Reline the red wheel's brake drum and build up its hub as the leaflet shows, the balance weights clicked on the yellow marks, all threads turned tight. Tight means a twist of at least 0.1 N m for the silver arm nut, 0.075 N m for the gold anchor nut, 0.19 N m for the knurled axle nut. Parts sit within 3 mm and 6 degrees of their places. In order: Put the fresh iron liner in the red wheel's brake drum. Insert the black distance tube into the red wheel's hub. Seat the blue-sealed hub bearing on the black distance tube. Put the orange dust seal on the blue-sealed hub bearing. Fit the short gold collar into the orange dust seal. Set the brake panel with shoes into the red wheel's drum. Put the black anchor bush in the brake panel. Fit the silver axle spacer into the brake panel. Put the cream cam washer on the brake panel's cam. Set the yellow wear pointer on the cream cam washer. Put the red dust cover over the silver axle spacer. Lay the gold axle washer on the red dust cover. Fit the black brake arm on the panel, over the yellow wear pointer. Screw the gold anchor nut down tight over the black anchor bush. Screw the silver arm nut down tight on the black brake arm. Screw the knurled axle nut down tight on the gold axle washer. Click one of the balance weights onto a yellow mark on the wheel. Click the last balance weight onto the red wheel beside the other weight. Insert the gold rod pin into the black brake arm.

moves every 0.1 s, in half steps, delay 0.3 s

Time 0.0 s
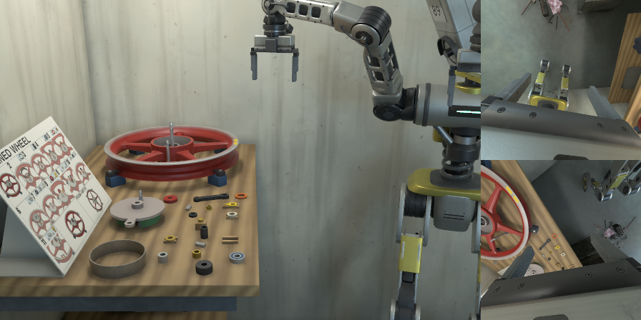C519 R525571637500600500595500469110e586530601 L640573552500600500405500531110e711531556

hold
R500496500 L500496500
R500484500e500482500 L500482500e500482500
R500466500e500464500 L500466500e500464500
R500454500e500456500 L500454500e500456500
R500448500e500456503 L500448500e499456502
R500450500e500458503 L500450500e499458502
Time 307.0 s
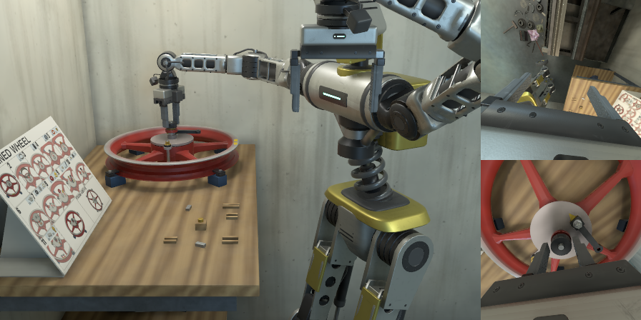C519 R440617684500600500543500590046e512566678 L538550452500600500400500506110e602529447

R500500500500388500500
R500500500500388500500
R500500500500390500500
R500500500500390500500
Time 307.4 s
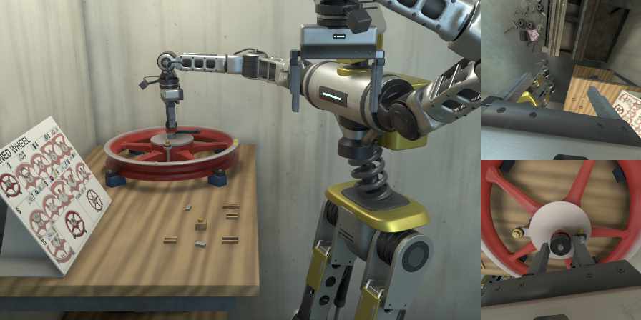C519 R440617684500600500461500592046e512566678 L538550452500600500400500506110e602529447

R500500500500388500500
R500500500500388500500
R500500500500390500500
R500500500501390498500
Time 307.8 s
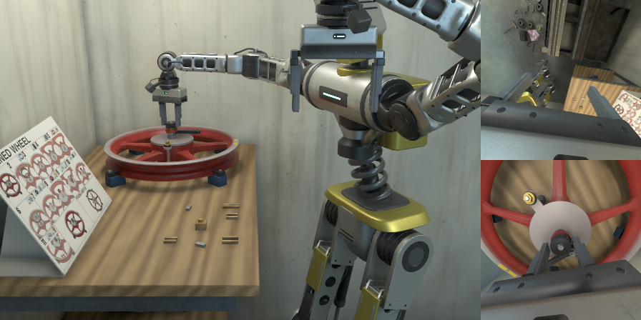C519 R440617684500600500405500532046e512566678 L538550452500600500400500506110e602529447

R500500500501388498500
R500500500500388500500
R500500500500414500500
R500500500500460500500
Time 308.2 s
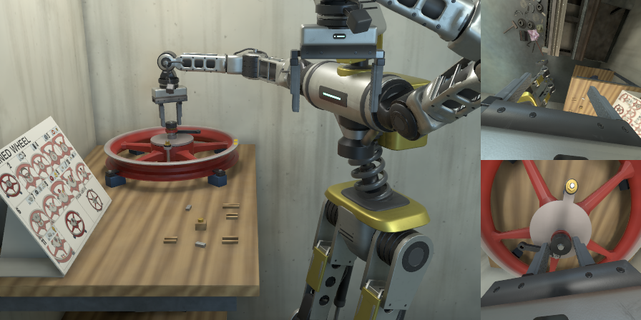C519 R440617684500600500408500460046e512566678 L538550452500600500400500506110e602529447

R500500500500490500460
R500500500500500500460
R500500500500500500465
hold
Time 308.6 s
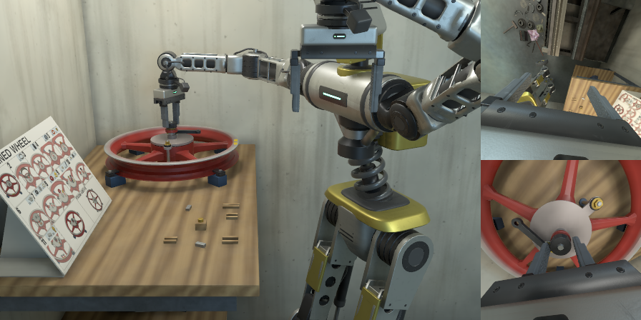C519 R440617684500600500448500415046e512566678 L538550452500600500400500506110e602529447

R500500500500526500500
R500500500500572500500
R500500500500602500500
R500500500500610500500
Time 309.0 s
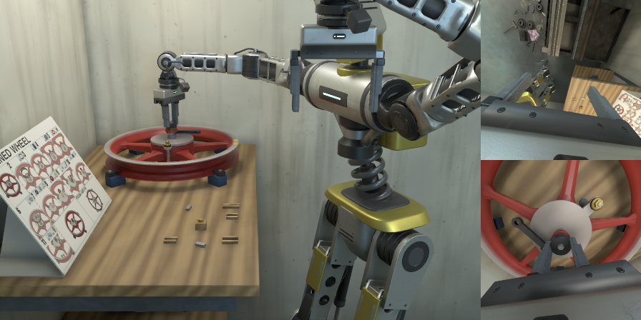C519 R440617684500600500446500416035e512566678 L538550452500600500400500506110e602529447

R500500500500610500500
R500500500500610500500
R500500500499612502500
R498500499499612502500
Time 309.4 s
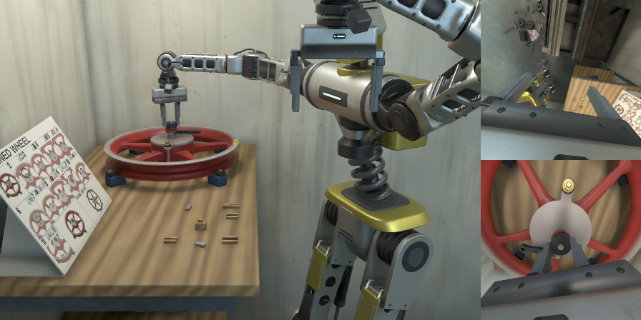C519 R440617685500600500403500476035e512566678 L538550452500600500400500506110e602529447

R498500499500610500500
R498500499500610500500
R498500499499612502500
R498500499500612500500
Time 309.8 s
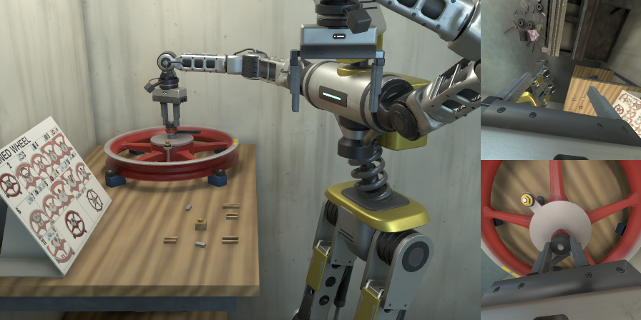C519 R440617684500600500417500556035e512566678 L538550452500600500400500506110e602529447

R498500499500612500500
R498500499502612501500
R499500502502610501500
R499500502502610501500
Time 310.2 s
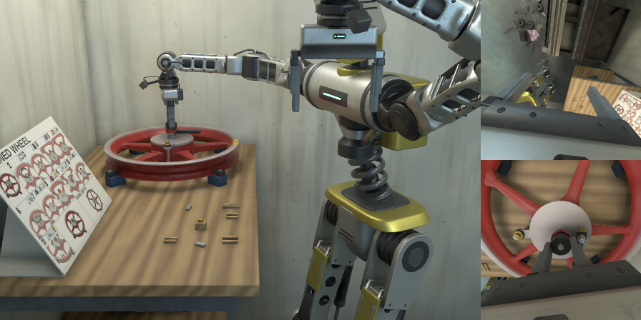C519 R440618684501600500477500597035e511567678 L538550452500600500400500506110e602529447

R499500502502612501500
R499500502502612501500
R499500502502604501500
R499500502502594501500
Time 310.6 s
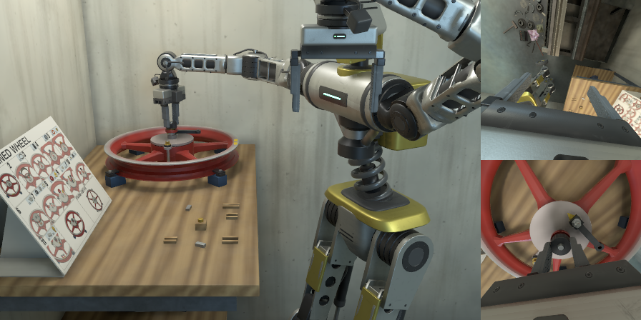C519 R440618684500600500566500575035e512566678 L538550452500600500400500506110e602529447

R499500502500580500500
R500500500500564500500
R498500499500544500500
hold
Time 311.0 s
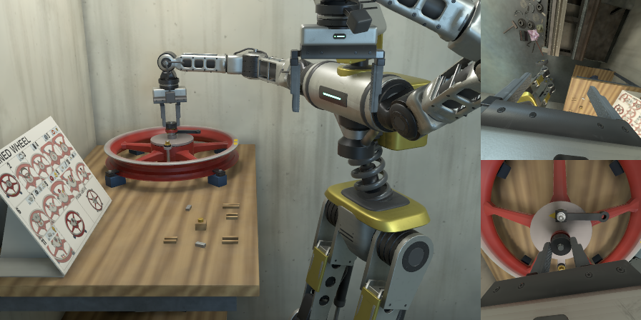C519 R440618684500600500599500512036e512566678 L538550452500600500400500506110e602529447

hold
hold
R500500500500502500510
R500500500500502500509
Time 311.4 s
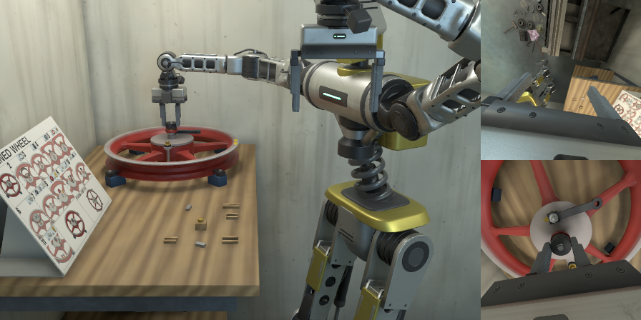C519 R440618684500600500599500488037e512567678 L538550452500600500400500506110e602529447

hold
hold
hold
hold
R500480500
